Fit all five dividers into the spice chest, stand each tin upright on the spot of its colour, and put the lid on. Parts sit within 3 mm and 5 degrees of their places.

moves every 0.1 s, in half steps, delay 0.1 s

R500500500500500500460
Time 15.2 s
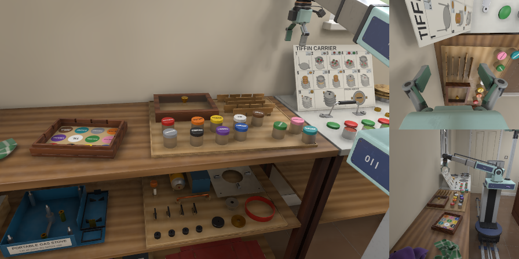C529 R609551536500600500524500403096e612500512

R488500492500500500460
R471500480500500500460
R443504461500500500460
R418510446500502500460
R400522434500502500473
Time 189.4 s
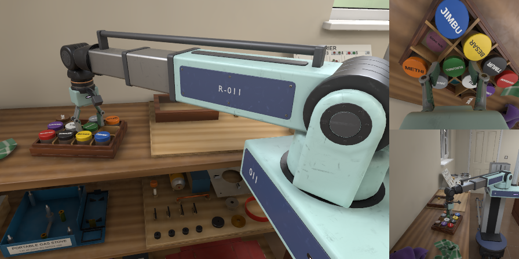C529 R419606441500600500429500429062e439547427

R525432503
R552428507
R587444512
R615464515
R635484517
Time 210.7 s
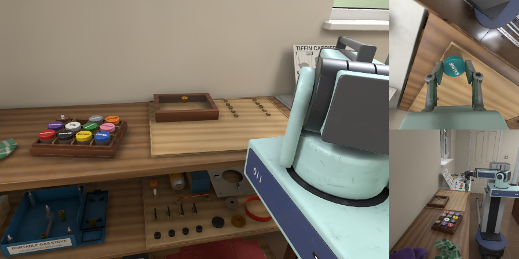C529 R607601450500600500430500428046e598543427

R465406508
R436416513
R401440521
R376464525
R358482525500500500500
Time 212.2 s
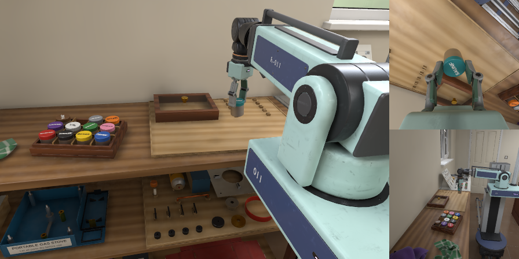C529 R535586457501600500430501428046e540530433

R342500499
R342500499
R342502499
R344502498
R344500498
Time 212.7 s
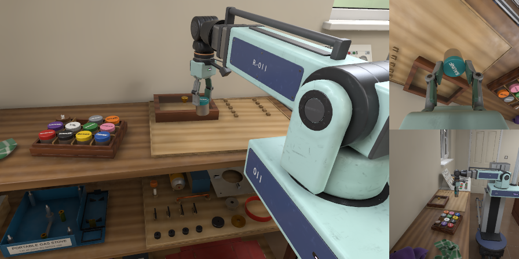C529 R505586457501600500430501429046e515530435

R343500496
R343500496
R344500495
R344500495
R344500495
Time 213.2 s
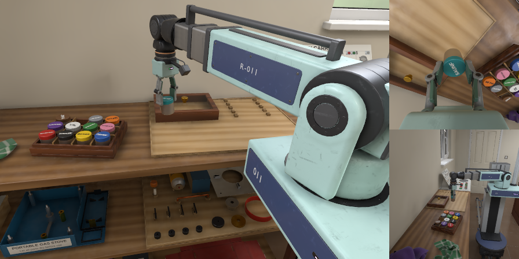C529 R475586456501600500430501429046e489530436

R343500496
R344500498
R345500496
R345500496
R347502495
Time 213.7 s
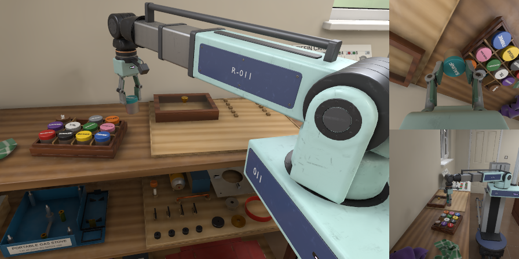C529 R445586455501600500430500428046e462530438

R348504497
R351508497
R357514498
R368520499
R388524501
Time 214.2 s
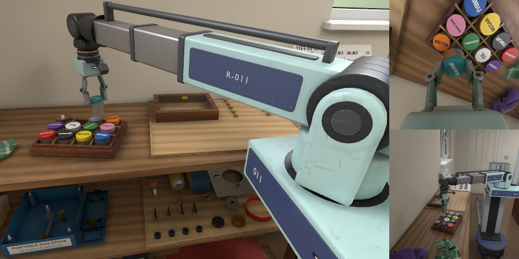C529 R416588455501600500430500429046e436532440

R410522500
R444516501
hold
hold
R497500500
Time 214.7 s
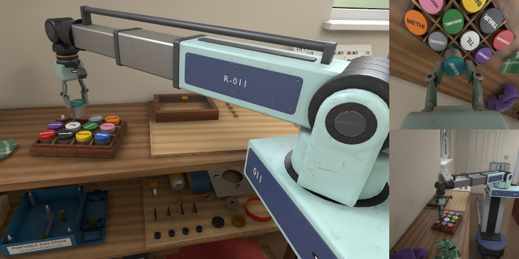C529 R405591455500600500430500428046e425534440

hold
hold
R500498503499502508500
R501498504498502517500
R501496504498502517500
hold
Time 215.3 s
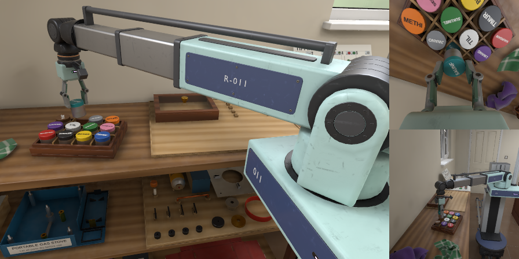C529 R405591455495600499430495429046e428534441

R498498501
hold
hold
hold
R500522500
R500546500
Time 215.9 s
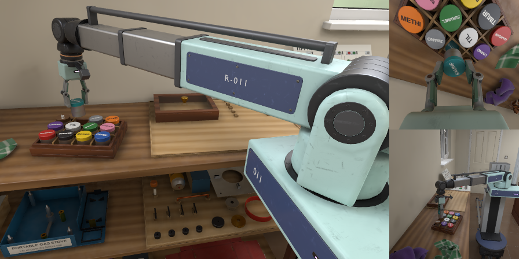C529 R405591456492600499430494429046e429534441

R500570500
R500580500
R500570500
R502554499
R500532500
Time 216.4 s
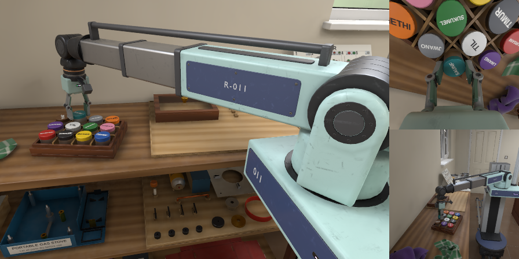C529 R405604456493600499430494429046e429546441

hold
R500506500
hold
hold
R500500500500500500516
hold
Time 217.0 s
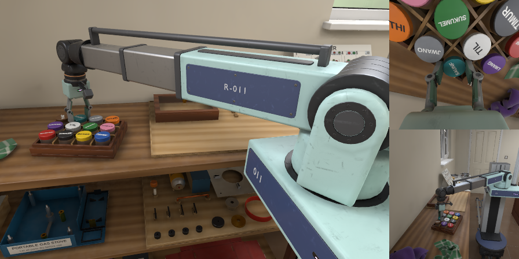C529 R405606456492600499430494429046e429548441

hold
hold
hold
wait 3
R500478500
R504454502500498500500
